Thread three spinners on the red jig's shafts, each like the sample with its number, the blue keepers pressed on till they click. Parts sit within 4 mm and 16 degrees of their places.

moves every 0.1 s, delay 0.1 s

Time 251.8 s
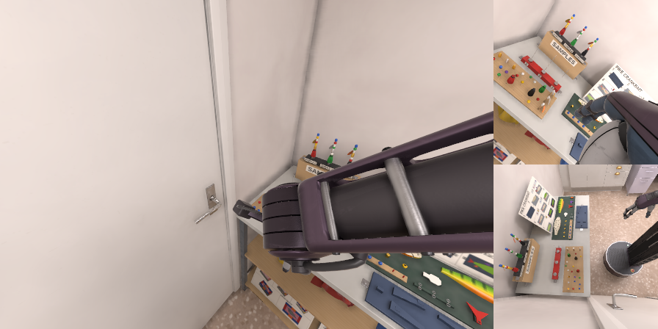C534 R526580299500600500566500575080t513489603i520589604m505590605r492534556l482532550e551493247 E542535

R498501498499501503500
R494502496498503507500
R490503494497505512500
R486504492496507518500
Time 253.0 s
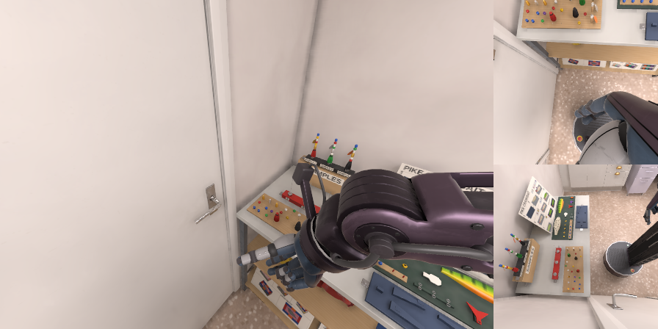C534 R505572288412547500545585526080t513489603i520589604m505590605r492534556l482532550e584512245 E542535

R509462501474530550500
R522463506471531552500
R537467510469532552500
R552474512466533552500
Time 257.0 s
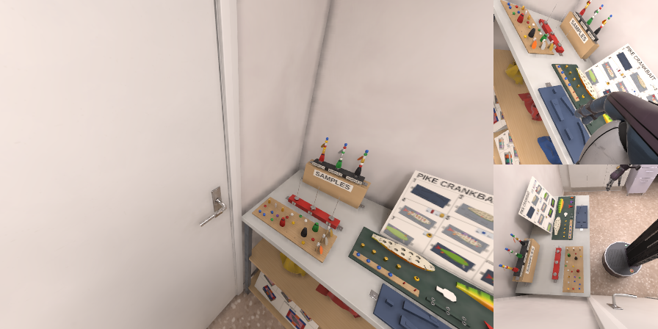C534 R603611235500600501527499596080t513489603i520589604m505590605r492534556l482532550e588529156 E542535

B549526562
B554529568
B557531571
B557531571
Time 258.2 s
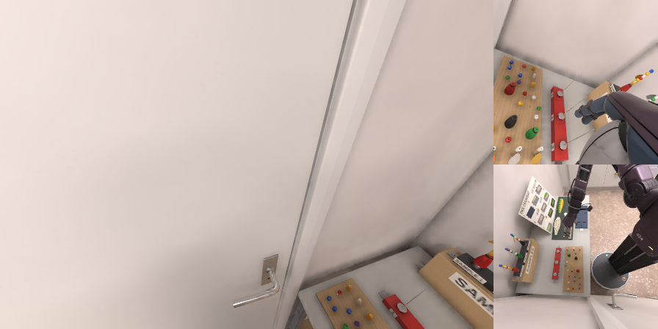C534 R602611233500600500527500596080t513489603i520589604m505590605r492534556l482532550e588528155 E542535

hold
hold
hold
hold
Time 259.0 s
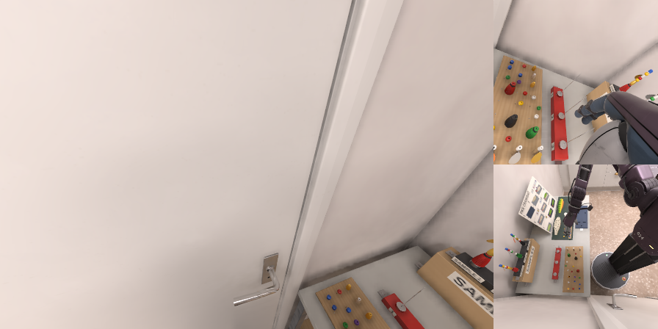C534 R603611234500600500527500596080t513489603i520589604m505590605r492534556l482532550e589529158 E542535

E471507
E441515
E409524
E380531
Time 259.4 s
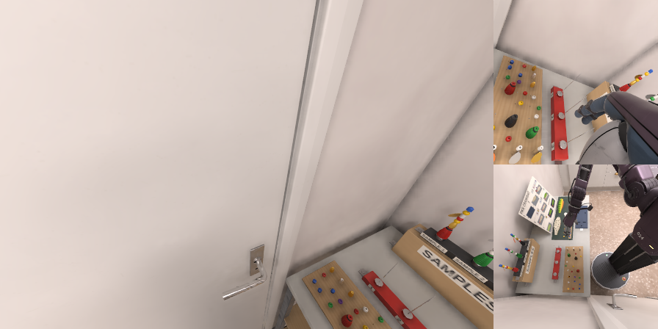C536 R601610249500600500512500599080t513489603i520589604m505590605r492534556l482532550e598528172 E533537

E359536
E348539
E349539
E359536
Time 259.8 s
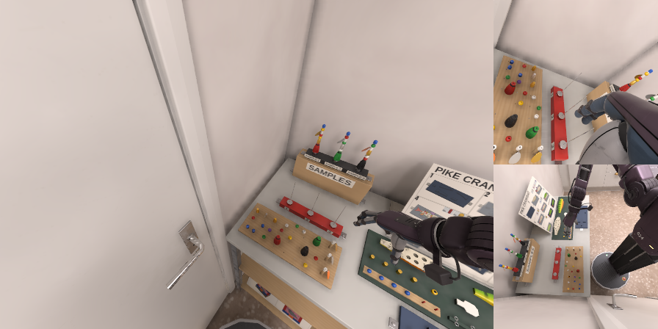C545 R571607304500600500454500589080t513489603i520589604m505590605r492534556l482532550e613524238 E499546

E380531
E408524
E443515
hold
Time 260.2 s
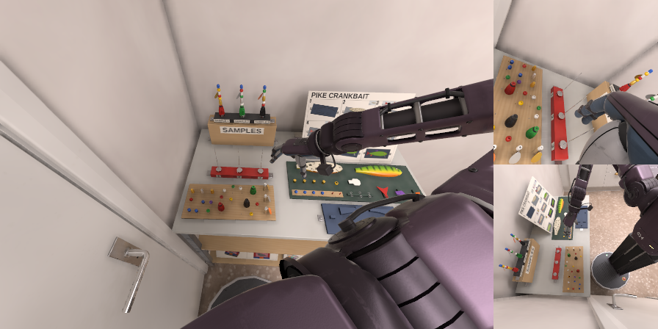C553 R526604330500600500417500555080t513489603i520589604m505590605r492534556l482532550e594522293 E470553

hold
hold
hold
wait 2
R494504501500502500500t500503501i500496501m500496500
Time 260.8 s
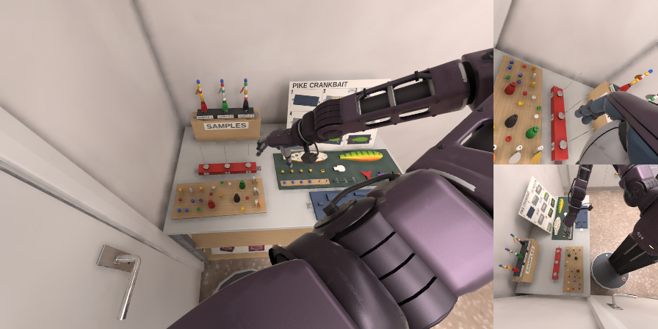C554 R520604332500600500413500550080t513489603i520589604m505590605r492534556l482532550e590522299 E466554

R487509504500504500500t500512501i500485501m500488500
R477518509500504500500m500488500
R469526513500504500500t500513500i500488500m500488500
R464533516501505500500t500510500i500490500m500488500
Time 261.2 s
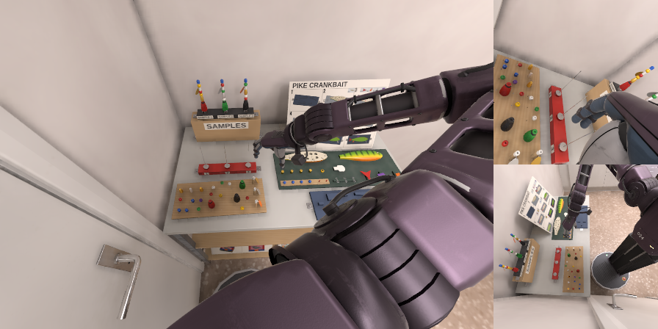C554 R515608334500600500415500553067t513499605i520576606m505580605r492534556l482532550e592534304 E466554

R464538515501505500500t500513500i500488500m500488500
R469545511501505500500t500514500i500489500m500488500
R476549508501505499500t500512500i500488500m500488500
R484549505501505499500t500510500i500494500m500489500
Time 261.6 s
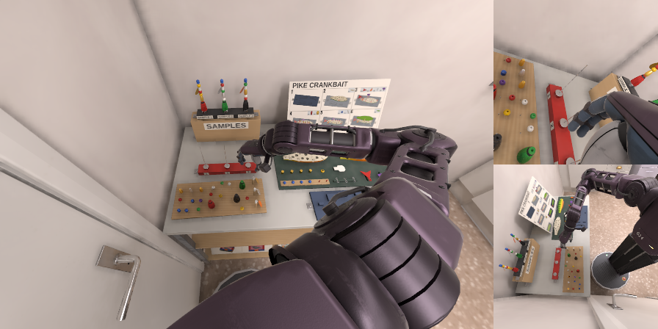C554 R501625340499600499420500560040t513512605i520564606m505566605r492534556l482532550e584574308 E466554

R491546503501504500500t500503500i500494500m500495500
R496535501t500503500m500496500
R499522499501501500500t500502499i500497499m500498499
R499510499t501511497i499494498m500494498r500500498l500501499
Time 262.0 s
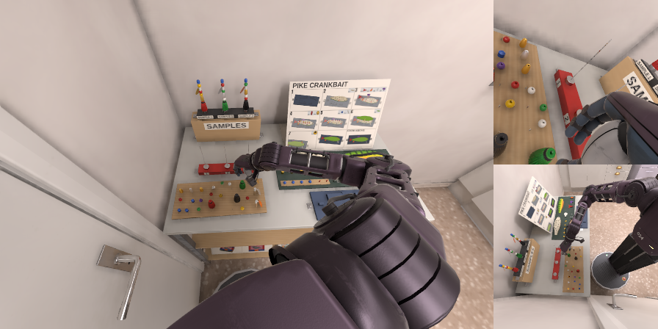C554 R496643342500600500423500564023t513520605i520556606m505557605r492534556l482532550e577589306 E466554

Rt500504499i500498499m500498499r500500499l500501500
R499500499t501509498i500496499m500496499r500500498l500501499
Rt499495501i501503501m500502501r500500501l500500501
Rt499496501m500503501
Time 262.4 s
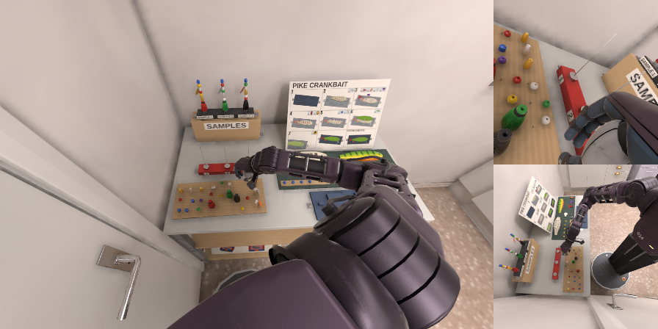C554 R496646342500600500423500564012t513527603i520552604m505553604r492534555l482533550e577591305 E466554

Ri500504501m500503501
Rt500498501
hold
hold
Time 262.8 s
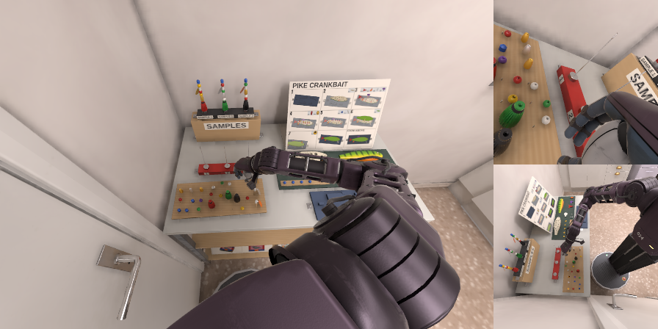C554 R496646342500600500423500564019t512524604i520555605m505555605r492534556l482533550e577591305 E466554

R494498495500503500500
R487497489500505500500
R476498481500505500500
R469499476500505500500
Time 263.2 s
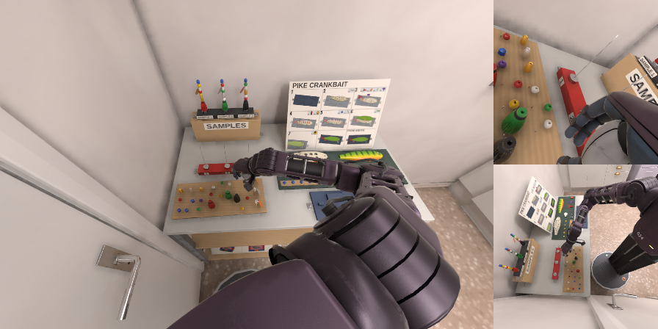C554 R494645340500600500426500567019t513523604i520555605m505555605r492534556l482533550e575593304 E466554

R473499478e479520497
R482499485500502500500
R492500493
hold
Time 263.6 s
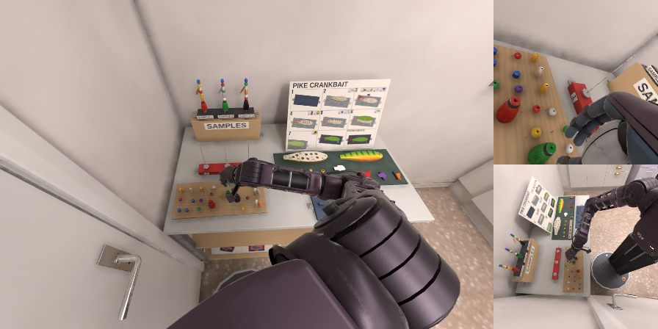C554 R484645331500600500430500571019t513523604i520555605m505555605r492534556l482533550e567602303 E466554

hold
R499500499
hold
R498504498
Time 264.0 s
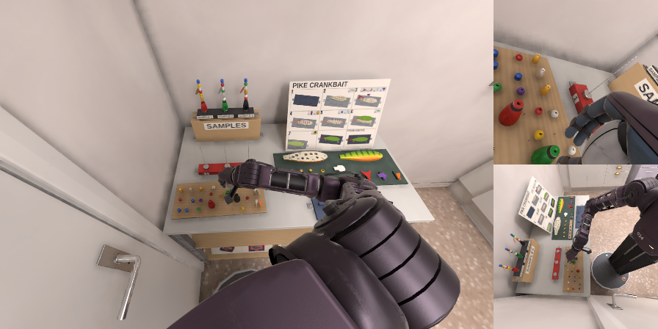C554 R483645331500600500430500571019t513523604i520555605m505555605r492534556l482533550e566602302 E466554

R497508497
R497514497
R497518498
R498515498
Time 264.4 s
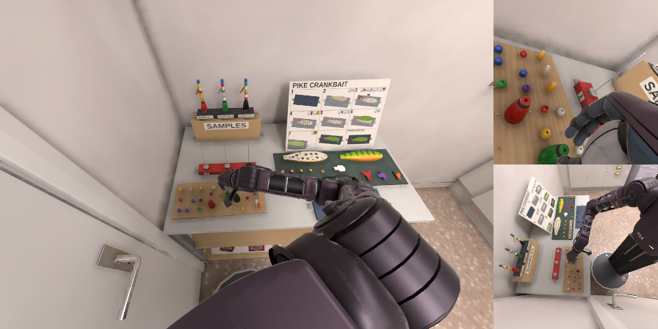C554 R482650330500600500430500571019t513523604i520555605m505555605r492534556l482533550e566604301 E466554

R499509499
hold
R500501499500500499500
hold
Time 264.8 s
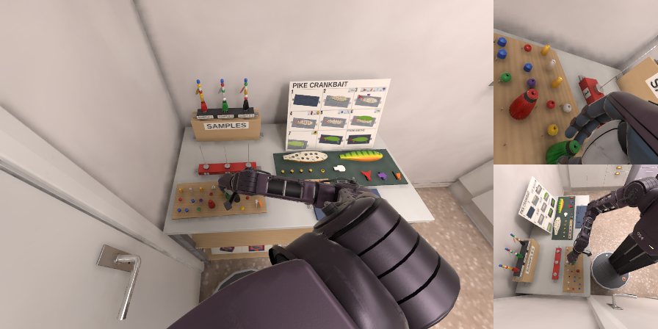C554 R482653330500600500430500571019t513523604i520555605m505555605r492534556l482533550e565606299 E466554

hold
Rt500505500i500496500m500496500
hold
Rt500505500i500495500m500495500
Rt500505500i500495500m500495500
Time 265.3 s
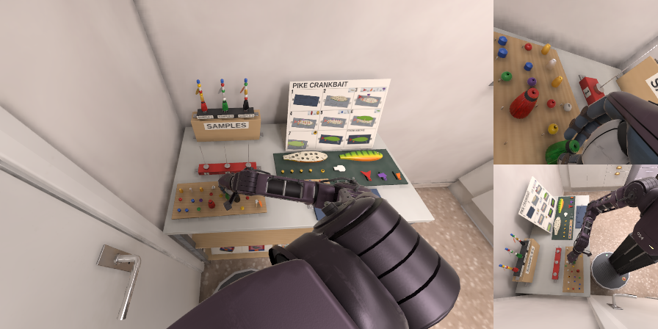C554 R482653330500600500430500571012t513527605i520552605m505552605r492534556l482533550e565606299 E466554

Rt500499500i500495500m500501500
Rt500505498i500499499m500499499r500500499l500500499
Rr500500498l500500498
Rt501508498i500499499m500496499
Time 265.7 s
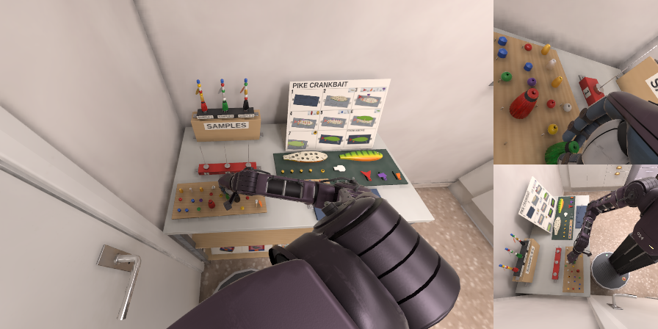C554 R482653330500600500430500571011t512527604i520550605m505551605r492534555l482533550e565606299 E466554

R499498500t501506499r500500497l501500498
R499493499t501505499l501500498
R499485499t500505499i499497499
R499471501
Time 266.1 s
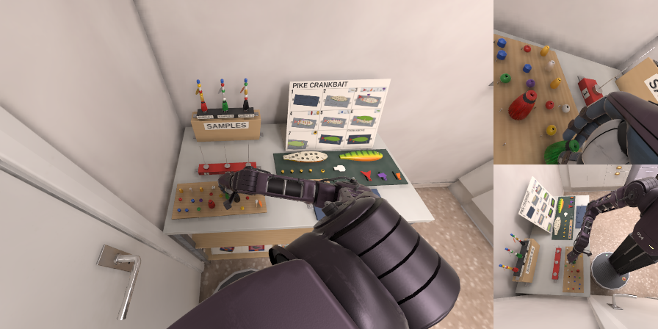C554 R482651329500600500430500571010t513528604i521551605m505551605r492534552l482533547e565605300 E466554

R499458503
R498450505e501481521
R498446509e500470530
R497447517e500460536
